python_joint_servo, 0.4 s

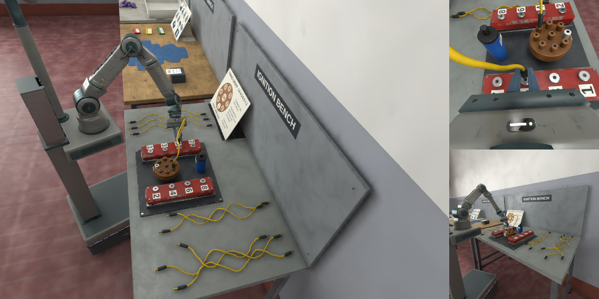R joints 7 40 -20 117 -62 42 -38, 409 -332 139, -27 -70 -66, -94 35 1, 14. Torso joints 563. Base. Camera -128 -1338 1210, 47 53 -71, 80 -59 9
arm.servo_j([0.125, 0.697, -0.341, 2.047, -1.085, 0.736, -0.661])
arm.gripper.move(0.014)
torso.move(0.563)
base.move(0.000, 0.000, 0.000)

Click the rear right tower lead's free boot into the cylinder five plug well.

arm.servo_j([0.116, 0.724, -0.347, 2.044, -1.098, 0.727, -0.630])
arm.gripper.move(0.000)
